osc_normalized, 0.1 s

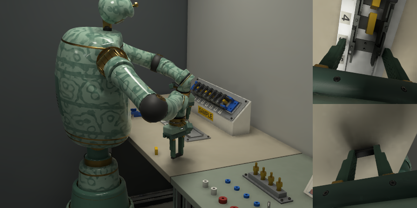R 296 -278 29, 1 0 -100, -85 -53 -1, 33. L 402 107 47, -4 25 -97, 98 19 0, 69. Base. Camera -117 -1941 727, 19 94 -28, 98 -19 0

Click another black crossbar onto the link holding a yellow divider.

[0.015, 0.040, 0.078, 0.000, 0.000, 0.000, 0.99, 0.001, 0.036, 0.028, 0.000, 0.000, 0.052, -0.26, 0.000, 0.000, 0.000]
